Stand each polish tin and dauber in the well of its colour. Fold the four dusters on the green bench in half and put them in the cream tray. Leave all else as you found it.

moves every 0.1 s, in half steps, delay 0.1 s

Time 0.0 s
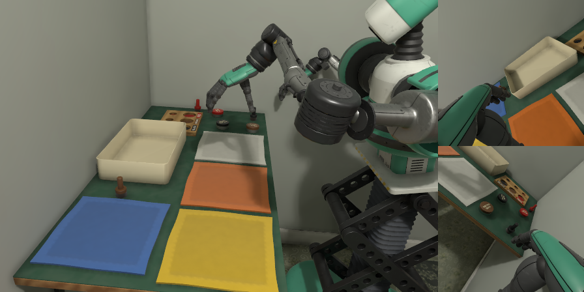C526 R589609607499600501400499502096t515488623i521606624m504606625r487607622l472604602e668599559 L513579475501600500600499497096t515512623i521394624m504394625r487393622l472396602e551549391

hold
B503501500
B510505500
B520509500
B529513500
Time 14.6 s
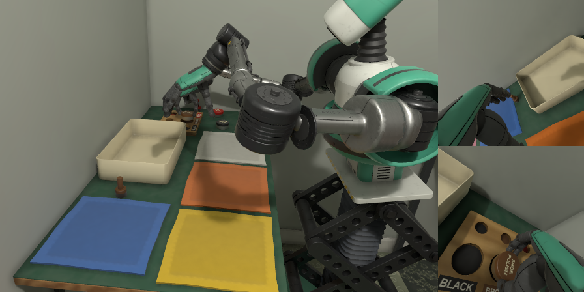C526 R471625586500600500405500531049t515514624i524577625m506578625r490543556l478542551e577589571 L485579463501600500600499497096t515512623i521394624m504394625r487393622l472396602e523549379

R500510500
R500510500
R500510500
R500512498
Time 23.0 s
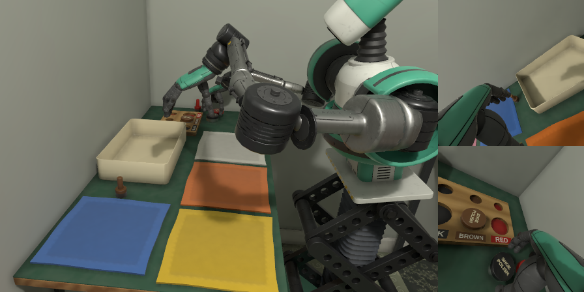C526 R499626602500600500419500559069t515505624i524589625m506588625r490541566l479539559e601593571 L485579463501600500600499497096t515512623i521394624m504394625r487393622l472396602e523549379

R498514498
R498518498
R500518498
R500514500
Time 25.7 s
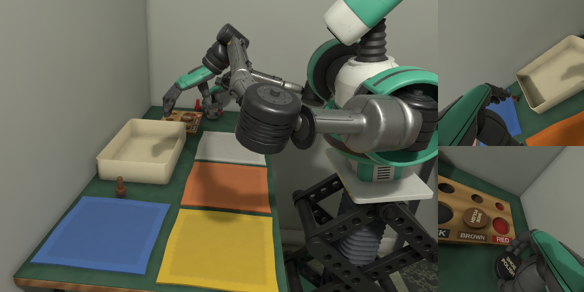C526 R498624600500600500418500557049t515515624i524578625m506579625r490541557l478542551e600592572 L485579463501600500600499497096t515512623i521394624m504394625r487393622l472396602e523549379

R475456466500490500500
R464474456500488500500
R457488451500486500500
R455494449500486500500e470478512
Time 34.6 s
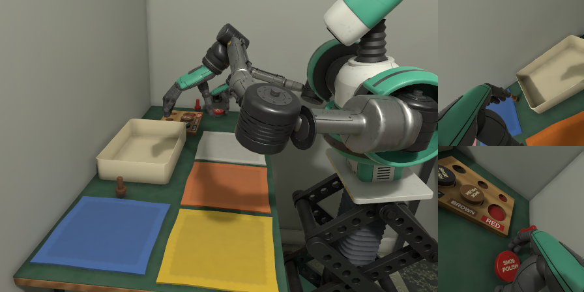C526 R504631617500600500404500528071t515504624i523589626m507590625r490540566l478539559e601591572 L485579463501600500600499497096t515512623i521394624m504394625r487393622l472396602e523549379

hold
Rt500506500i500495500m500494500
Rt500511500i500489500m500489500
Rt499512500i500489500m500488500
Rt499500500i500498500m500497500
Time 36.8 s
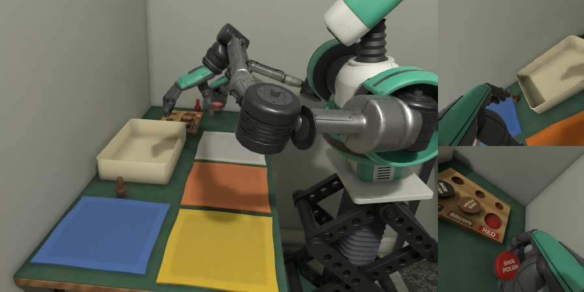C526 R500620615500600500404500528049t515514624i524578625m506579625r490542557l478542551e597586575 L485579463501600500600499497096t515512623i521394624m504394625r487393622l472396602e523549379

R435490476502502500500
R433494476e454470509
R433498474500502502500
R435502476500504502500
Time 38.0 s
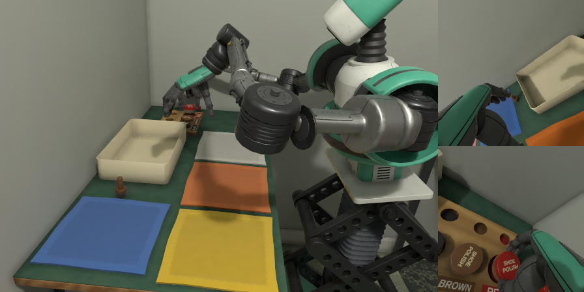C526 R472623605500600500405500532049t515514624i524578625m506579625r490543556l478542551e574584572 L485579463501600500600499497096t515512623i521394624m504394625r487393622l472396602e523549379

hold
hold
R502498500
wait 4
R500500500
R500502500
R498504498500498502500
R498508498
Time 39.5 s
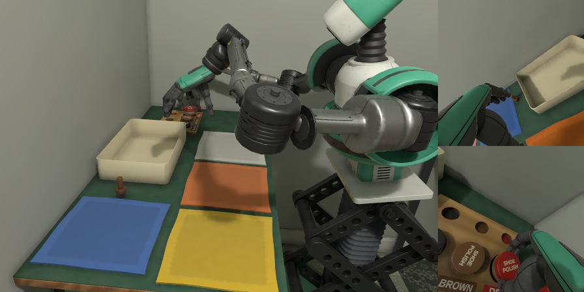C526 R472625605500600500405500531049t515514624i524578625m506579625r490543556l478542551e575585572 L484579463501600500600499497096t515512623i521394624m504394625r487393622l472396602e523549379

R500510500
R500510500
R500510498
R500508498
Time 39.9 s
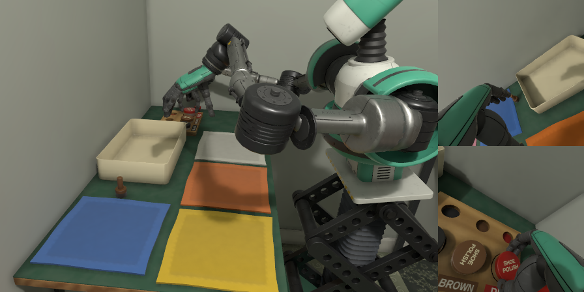C526 R472628605499600500405500531049t515514624i524578625m506579625r490543556l478542551e575586572 L484579463501600500600499497096t515512623i521394624m504394625r487393622l472396602e523549379

R500508500
R502506500i498492499m501490498
hold
R500500500
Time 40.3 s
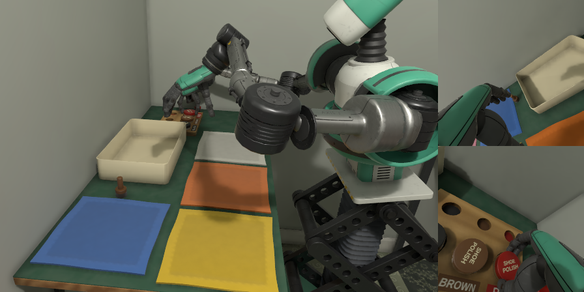C526 R472629605500600500405500531049t515514624i523578625m507579625r490543556l478542551e575586571 L484579463501600500600499497096t515512623i521394624m504394625r487393622l472396602e523549379

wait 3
Rt500509499i500496499m500495499
Rt500499500i500499500m500499500
Ri500501500m500501500
Rt500499500i500502500m500502500
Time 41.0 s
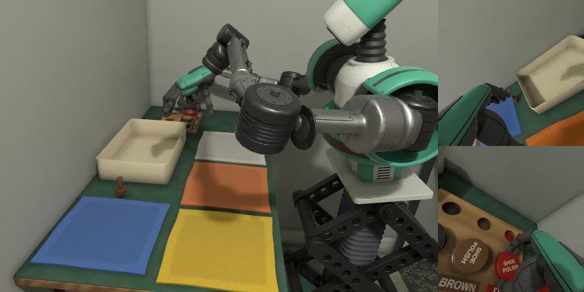C526 R472629605500600500405500531053t515512625i523579625m507580625r490543556l478542551e575586571 L485579463501600500600499497096t515512623i521394624m504394625r487393622l472396602e523549379

Rt500499500i500503500m500503500
Rt500498500i500503500m500503500
Rt500493500i500508500m500507500r500500503l500499503
Rm499506500r500499504
Rr500498507l501498506
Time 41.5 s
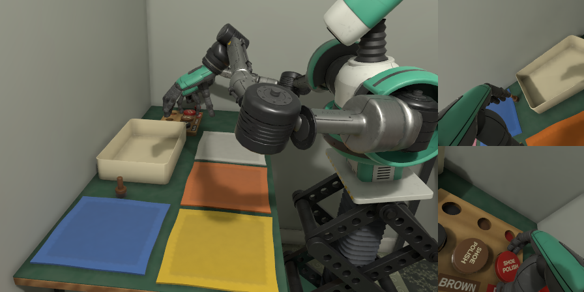C526 R472630605500600500405500531066t515507625i523587625m507587625r490542559l478541553e575586571 L485579463501600500600499497096t515512623i521394624m504394625r487393622l472396602e523549379

Rl501499503
Rr500500503l500500503
Rr500500502l500500502
Rr500500502
hold
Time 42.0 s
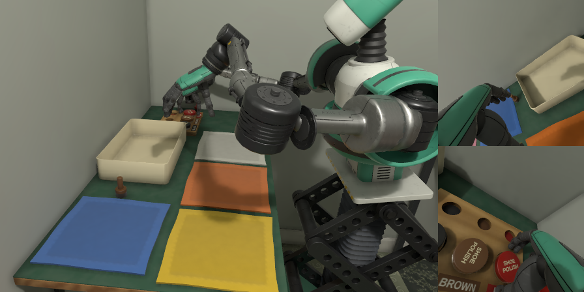C526 R472630605500600500405500531069t515505624i523588625m506588625r490541565l478540558e575586571 L485579463501600500600499497096t515512623i521394624m504394625r487393622l472396602e523549379

Rr500500502l501500501
R500494498 L501500496r500501500
R502486498 L502502488
R504468501 L506504473500502500500t500498500i500501500m500501500r500502500l500502501
R506446501500502498500l500499501 L508506457500506500500t500491502i500504501m500503500
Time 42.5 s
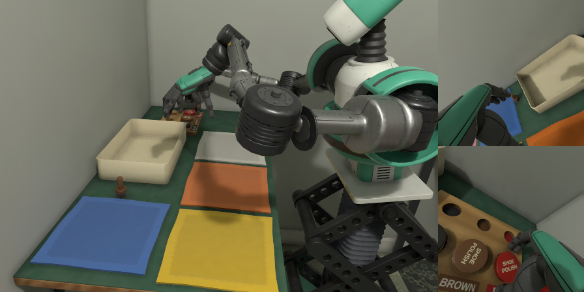C526 R472627605500600500405500531069t515505624i523588625m506588625r490541566l479540559e575586572 L485579460501600499600499497096t515511623i521395624m504394625r488395622l472396603e523549376

R522436501t500502500i500499500m500499500 L511508441500506500500t500496501i500504501m500505500r500503500l500503501
R550444503500502500500t500507500i500496500m500496499r500500498l500500499 L512512431500506500500r500503500
R574464503t500503500i500497500m500497500r500499500l500501500e577476526 L513512425500508500500t500499500i500503500m500504500r500504500l500501501
R585480500498502500500t500505500i500497500m500497500r500500499e581500512 L513510427500508500500t500496501i500503501m500501500r500503500l500501501
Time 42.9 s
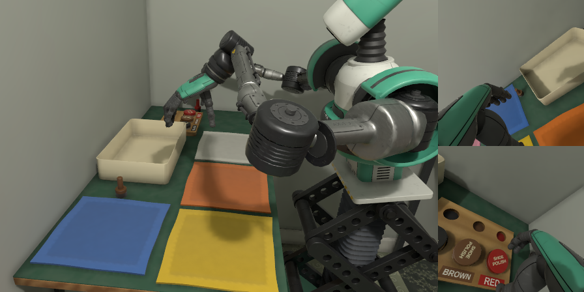C526 R481616605500600501405499533061t515509625i523585625m506585625r490540566l479539559e584580576 L487582447501600500600499492092t515507624i521400625m504399625r488398622l472399604e529553363

R589492499t500499500i501500500m500500501r500500501l500500501e577524497 L513510427500508500500t500498500i500501500m500502500r500501500l500500501
R592498504t500505500i500497500m500497500r500500499l501500500e573542485 L513514425500508500500t500496500i500502500r500503500l500502501
R594496504498502498500t500501500i500498500m500498500r500500501 L511514425500508500500t500488501i500507501m500504500r500506500l500505502
R596496504t500503500r499500500 L511512425498506500500t500498500i500502500m500504500r500504500l500502501
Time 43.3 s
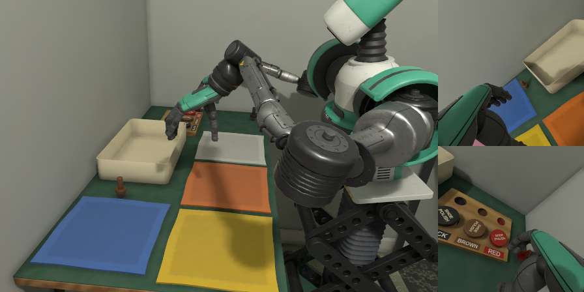C526 R499614605500600500406500533056t515512625i524583625m506583625r490540566l479540560e599587574 L490584432500600500599500486082t515500625i521404626m504402625r488403622l472403606e539555348

R596496504500504498500t500508499i500496500m500496499r500500498l500500498 L513512425498506500500t500498499i500503499m500505500r500505500l500503501
R596498504t500502500m500496500r501500500l500499500 L513512423500508500500i500501499m500505500e574496440
R596496504t500503500m500497500r501500500 L513512423500508500500t500498499i500503499m500505500r500505500l500503501e580496441
R596496504498502500500t500499500r500500501l500500501 L513512423500508500500t500497500i500502500m500501500
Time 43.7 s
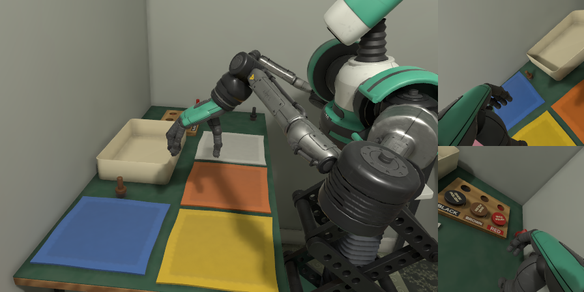C526 R518613606500600501406499535049t515516624i524579625m506579625r491540565l479539559e612596567 L493587416500600500598500481075t515497624i521407625m504408625r488408622l473410609e554555336

R596498504 L513512425500508500500t500487501i500507501m500503500r500505500l499501500
R594500504498502498500t500506500i500496500m500497500r499500500l500500499 L511512425500508500500t500497500i500505500m500504500r500503500
R590506503498502498500t500503500m500496500l500500501 L513512427500506500500t500498500i500505500m500505500r500504500l499500500
R580516504t500504500i500498500m500498500l501500500 L512510435500506500500t500500499i500499500m500501500
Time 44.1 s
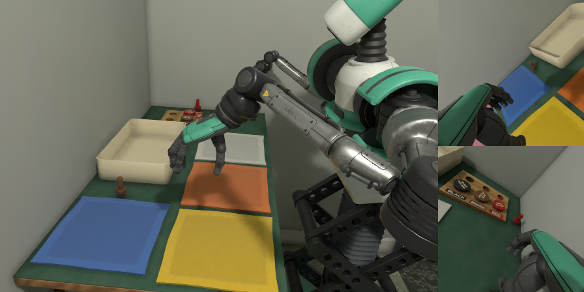C526 R537612607500600500407500536042t515520624i524576625m506577625r490540566l479539559e622601559 L495589401500600500597500476064t515491624i521414625m504412625r488413622l473414610e571555328

R562522503t500499500i500498500m500499500l500500501 L508508449t500490500i500503500m500502500l499499499
R540518504t500502500m500499500l500500499 L505506466498504500500t499500500i500502500l500496499
R520512503t500507499i500496499m500496499r500500498l500500498 L503504482t500498500m500502500l500498499
R508506501t500499500i500499500m500499500r500500501l501500500 L501500492t500505500m500502500
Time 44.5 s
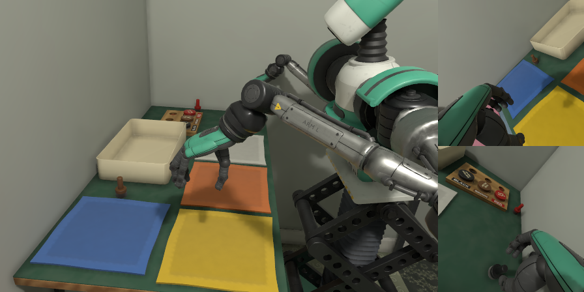C526 R546616608500600500407500537037t515522624i524574625m506574625r490540565l479539559e627604553 L497591394500600500596500473058t515488624i521415625m504414625r488415622l473413610e579554326

R502502500t500497500i500501500r500500501l500500501 Lt500503500
Rl500500501
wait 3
R498500500
L500500500
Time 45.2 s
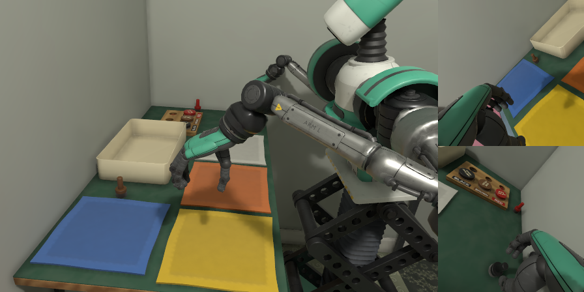C526 R546616608500600500407500537041t515519624i524575625m506574625r490540566l478539560e627604553 L497591393500600500596500473060t515490624i521415625m504415625r488415622l473413609e580554326

hold
hold
R500502502t500501500i500499500
R500506502t500502500i500498500m500498500
R499512504t500504500
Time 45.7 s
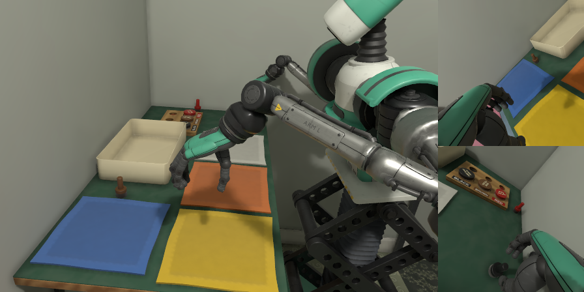C526 R546617608500600500407500537039t515520624i524574625m506574625r490540566l478539560e627604553 L497591393500600500596500473060t515490624i521415625m504415625r488415622l473413609e580554326

R499518506t500502500
R501524506t500503500i500499500m500499500
R502528502t500507499i500496499m500496499r500501498l501500498
R500526500t500501500i500499500m500499500r500501500l501500500
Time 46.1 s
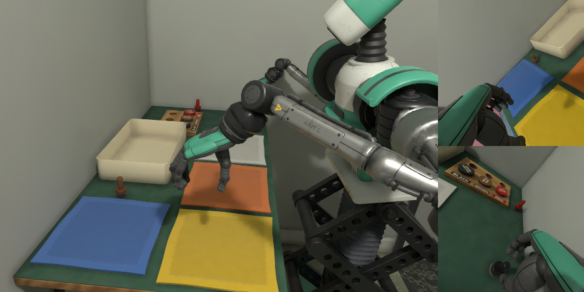C526 R546621610500600500407500537032t515525624i524571625m506571625r490540565l479539559e627605552 L497591393500600500596500473060t515490624i521415625m504415625r488415622l473413609e580554326

R498522500t500498500r500500501
R500514500l500500501
R500510500
hold
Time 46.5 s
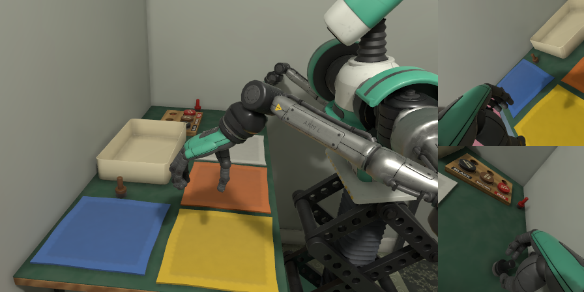C526 R546625610500600500407500537034t515523624i524571625m506571625r490540566l479539560e628606551 L497591393500600500596500473060t515490624i521415625m504415625r488415622l473413609e580554326

hold
hold
Rt500504500i500496500m500496500
hold
Ri500496500m500496500
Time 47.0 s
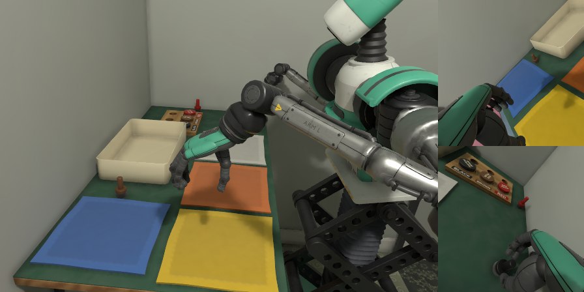C526 R546625610500600500407500537028t515525624i524568625m506568625r490540566l479539560e628606551 L497591393500600500596500473060t515490624i521415625m504415625r488415622l473413609e580554326

Rt500503500i500496500m500496500
Ri500496500m500496500
Rt500503500i500496500m500496500
Rt500503500i500496500m500496500
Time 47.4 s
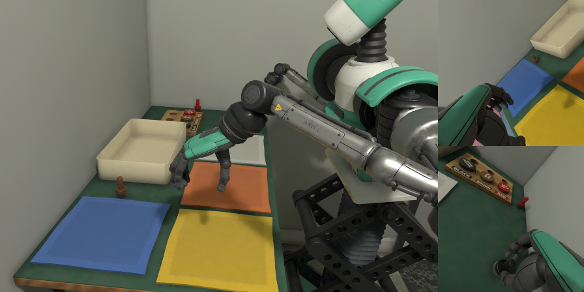C526 R546625610500600500407500537020t515528624i524564625m506563625r490540566l479539560e628606551 L497591393500600500596500473060t515490624i521415625m504415625r488415622l473413609e580554326

Rt500503500i500496500m500496500
Rt500503500i500495500m500496500
Rt500503500i500495500m500496500
Rt500503500i500495500m500496500
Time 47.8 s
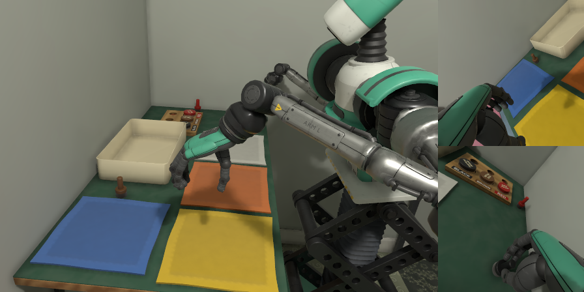C526 R546625610500600500407500537012t515532624i524558625m506559625r490540566l479539560e628606551 L497591393500600500596500473060t515490624i521415625m504415625r488415622l473413609e580554326

Rt500499500i500495500m500495500
Rt500502500i500499500m500499500
Rt500508498i499498499m500498499r500500498l500500499
Rt501515496i499496498m500496497r500500497l501500497
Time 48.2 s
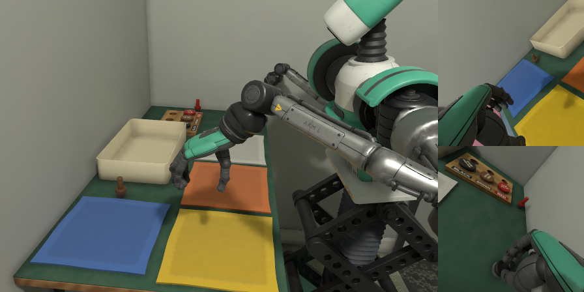C526 R546625609500600500407500537010t515532624i524556626m506557626r490540566l479539559e628606551 L497591393500600500596500473060t515490624i521415625m504415625r488415622l473413609e580554326

Rt501515495i498494497m500494496r500500497
Ri498492497m500492496r500500497l501501497
Rt501513496r500500497
Rm499492497r500500497l500500498
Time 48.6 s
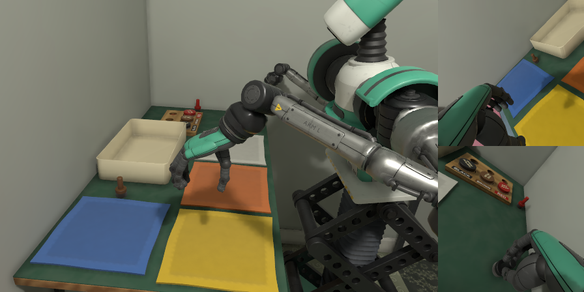C526 R546625610500600500407500537008t516534624i524556625m507557625r490540562l479540556e628606551 L497591393500600500596500473060t515490624i521415625m504415625r488415622l473413609e580554326

Rr500500497l500500498
hold
R500494500r500501497l500501498
R498486498
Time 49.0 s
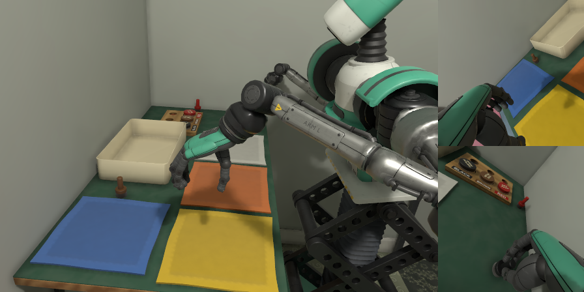C526 R546625609500600500407500537007t516534624i523555625m506557625r490540559l479540553e628606551 L497591393500600500596500473060t515490624i521415625m504415625r488415622l473413609e580554326

R492468497
R487448494i499493498r500501499l500501498
R472440488
R449448478500498502500
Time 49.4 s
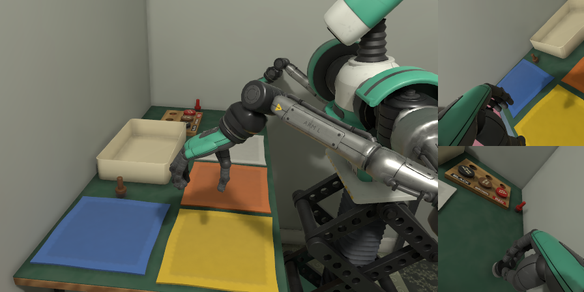C526 R543616608500600500407500537007t516534624i524555626m506557625r490541557l478541551e626604555 L497591393500600500596500473060t515490624i521415625m504415625r488415622l473413609e580554326

R429466471r499501499
R418482468500498500500
R414492465500498500500
R412496465500496500500e460478535
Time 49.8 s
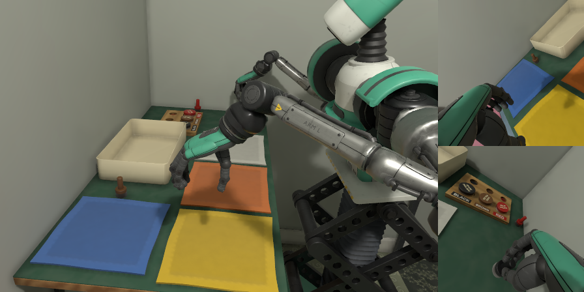C526 R527612601500600500406500535007t516534624i524555626m506557625r490542556l478542551e618600562 L497591393500600500596500473060t515490624i521415625m504415625r488415622l473413609e580554326

R414496465e460474537
R414496465
R415496463502498502500
R412496465502496502500
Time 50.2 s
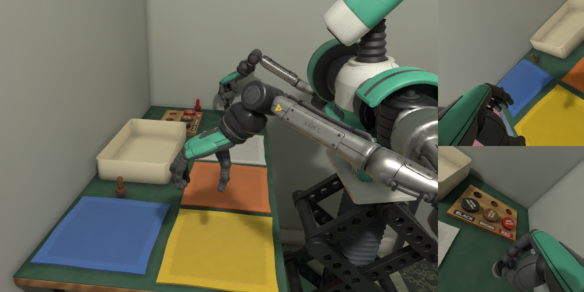C526 R510611594500600500406500533007t516534624i524555626m506557625r490542556l478542551e608595569 L497591393500600499596500473060t515490624i521415625m504415625r488415622l473413609e580554326

R414496465
R414496465500498502500 L500500500
R413496463500498502500
R411496462500496502500e437438527
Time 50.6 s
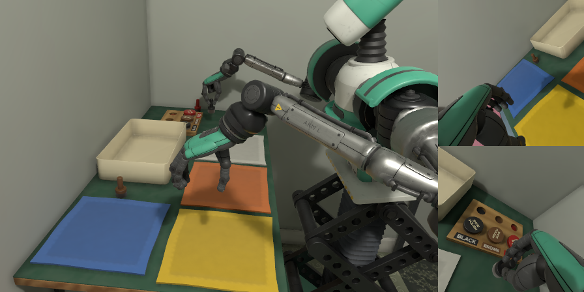C526 R492611586501600500405501532007t516534624i524555626m506557625r490542556l478542551e596586575 L497591393500600499596500473060t515490624i521415625m504415625r488415622l473413609e580554326

R412496465e433446518
R416496467e425480499
R416496467500498502500
R413494463500496502500
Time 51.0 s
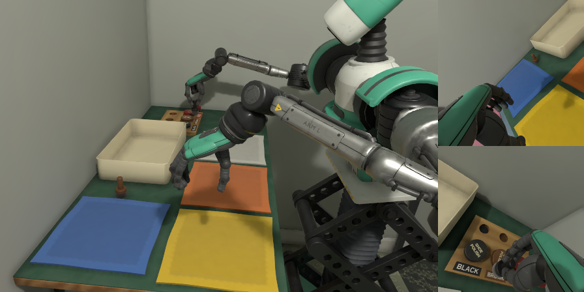C526 R475611579501600500405501530007t516534624i524555626m506557625r490542556l478542551e581580576 L497591393500600499596500473060t515490624i521415625m504415625r488415622l473413609e580554326

R411496458
R409498458502496502500
R417506461502496502500
R434524468502496502500
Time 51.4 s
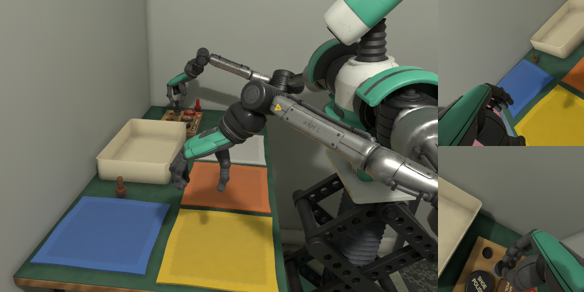C526 R457611572500600500404500528007t516534624i524555626m506557625r490542556l478542551e562585566 L497591393500600499596500473060t515490624i521415625m504415625r488415622l473413609e580554326

R455534477
R473530488500498502500
R487518494
hold
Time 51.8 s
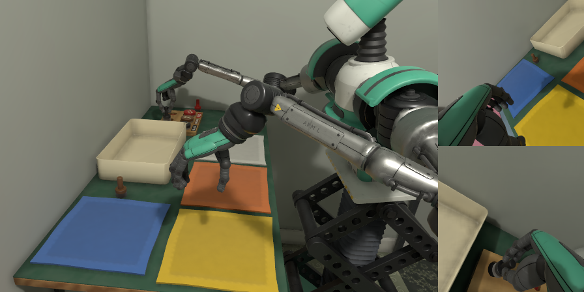C526 R451617569500600500404500527007t516534624i524555626m506557625r490542556l478542551e557587562 L497591393500600500596500473060t515490624i521415625m504415625r488415622l473413609e580554326

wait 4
R500500500
hold
R498502500
R498506502500500498500
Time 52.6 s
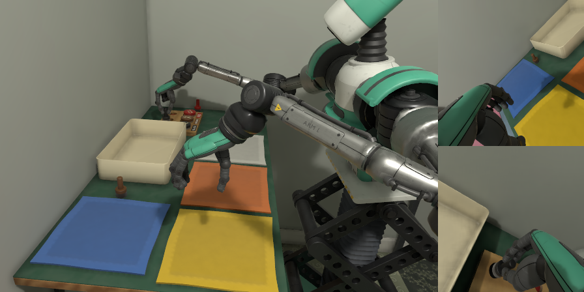C526 R451617568499600500404500527007t516534624i524555626m506557625r490542556l478542551e557587561 L497591393500600500596500473060t515490624i521415625m504415625r488415622l473413609e580554326

R498508502
R500510500
R500510500
R500510500
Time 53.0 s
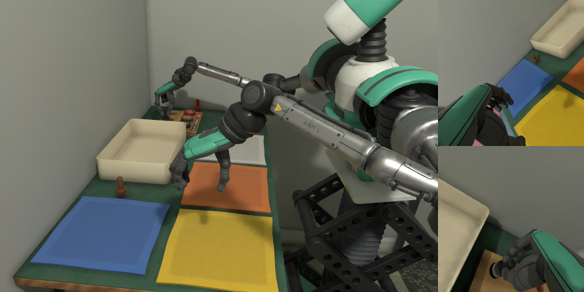C526 R450619569500600500404500527007t516534624i524555626m506557625r490542556l478542551e556587561 L497591393500600500596500473060t515490624i521415625m504415625r488415622l473413609e580554326

R500510500
R500512500
R500512500
R500510498
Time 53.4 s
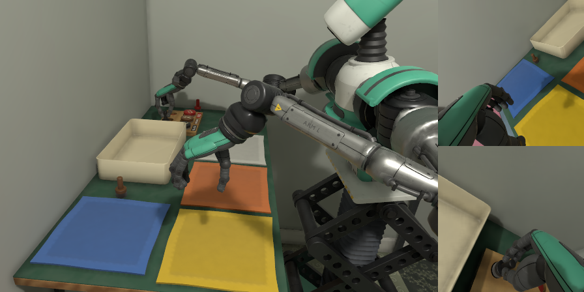C526 R450621569500600500404500527007t516534624i524555626m506557625r490542556l478542551e556588561 L497591393500600500596500473060t515490624i521415625m504415625r488415622l473413609e580554326

R500508498
R500508500
R500508500
hold
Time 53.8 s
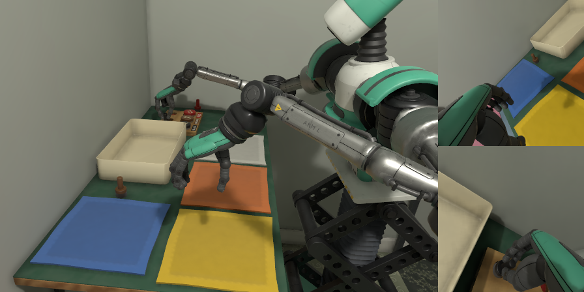C526 R450623569500600500404500527007t516534624i524555626m506557625r490542556l478542551e557589560 L497591393500600500596500473060t515490624i521415625m504415625r488415622l473413609e580554326

R502502500
hold
hold
hold
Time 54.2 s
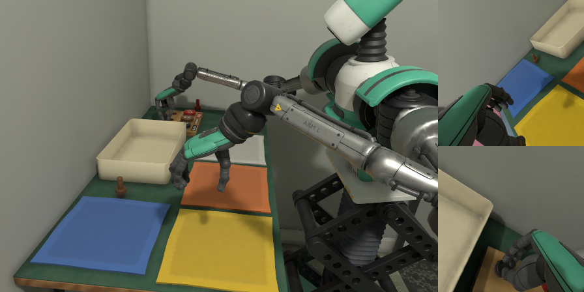C526 R450624569500600500404500527007t516534624i524555626m506557625r490542556l478542551e557589560 L497591393500600500596500473060t515490624i521415625m504415625r488415622l473413609e580554326

Rt500507498i499496498m500496498
Rt500501500i500499500m500499500
Rt500499500i500501500m500501500
Rt500499500i500502500m500502500
Rt500498500i500502500m500502500
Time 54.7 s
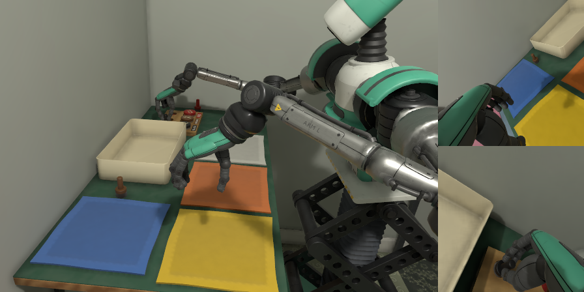C526 R450624569500600500404500527010t515532624i524556626m506558626r490542556l478542551e557589560 L497591393500600500596500473060t515490624i521415625m504415625r488415622l473413609e580554326

Rt500498500i500503500m500503500
Rt500493500i500511500m500509500r500498502l500499501
Rt500490500i500514500m500512500r500498506l501498505
Rt500493500m500509500l500499504
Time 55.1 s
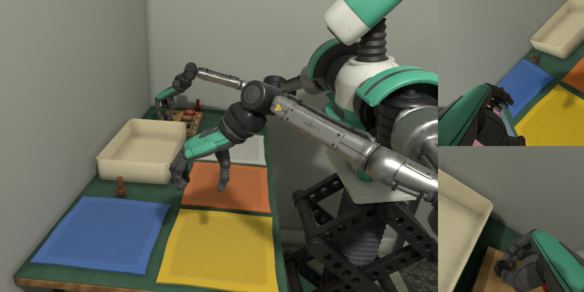C526 R450624569500600500404500527023t515527624i524564626m506565626r490541557l478541552e557589560 L497591393500600500596500473060t515490624i521415625m504415625r488415622l473413609e580554326

Rt500497500i499505500l500499503
Rr500500502l500500502
Rr500500502
Rl501500502
Rr500500502
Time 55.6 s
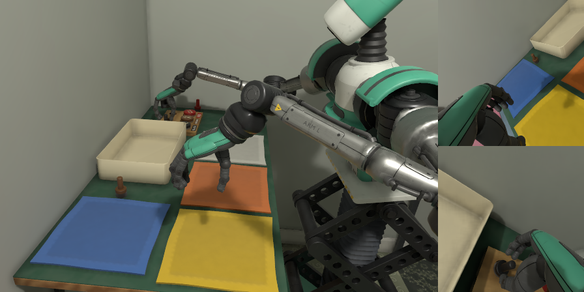C526 R450624569500600500404500527035t515522624i523572626m506571626r490540564l478540557e557589560 L497591393500600500596500473060t515490624i521415625m504415625r488415622l473413609e580554326

Rr500500502l501500502
Rr500500502
hold
R500494500l500500501
R500484500
R500464500m500501500
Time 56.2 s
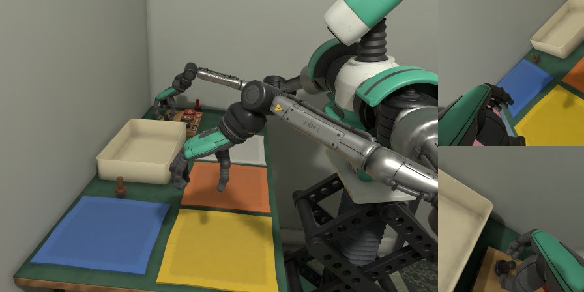C526 R450623569500600500404500527035t515522624i523572626m506571626r490540566l479539559e557589560 L497591393500600500596500473060t515490624i521415625m504415625r488415622l473413609e580554326

R500442500502500500500
R498428486502498500500t500499500i500501500
R496432457500494500500
R492448428500488500500
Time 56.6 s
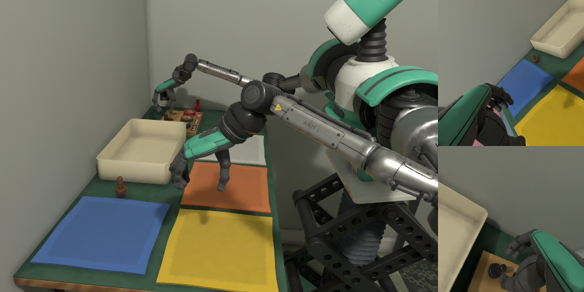C526 R450612567500600501403500526036t515522624i523572626m506572626r490540566l478539559e554585561 L497591393500600500596500473060t515490624i521415625m504415625r488415622l473413609e580554326

R489474407500486500500
R489492397500486500500m500501500
R489498395500484500500
R489498395500484500500e478506474
